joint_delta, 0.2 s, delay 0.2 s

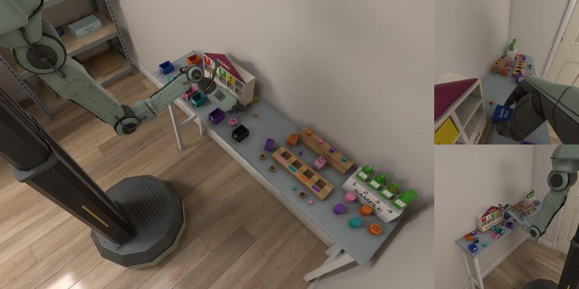R joints 6 11 98 -36 -78 94, 655 -171 75, 51 -2 -86, -2 -100 1, 19, tips 19 29 149, 21 82 150, 8 53 76, -13 50 68. Torso joints 689. Base. Camera 72 -767 1008, 34 44 -83, 77 -63 -2

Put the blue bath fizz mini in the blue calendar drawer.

R379439592451405570485t501510498i501490498m500500500r499502499 B500500500
